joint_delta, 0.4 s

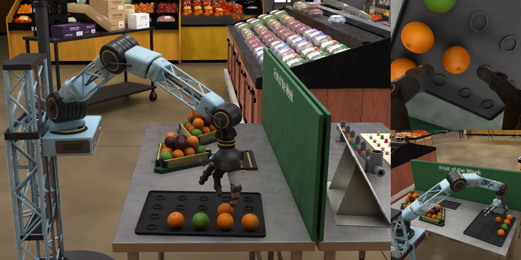R joints 54 53 21 67 -19 63 -145, 680 -571 91, 0 0 -100, -39 92 0, 67, tips 0 -46 176, 30 125 157, 0 44 178, -30 125 157. Torso joints 487. Base. Camera 487 -2325 845, 5 96 -28, 100 -5 -1

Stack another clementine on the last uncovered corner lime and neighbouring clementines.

R498518495510494471505490t500505500i500501500m500495500 B500500500
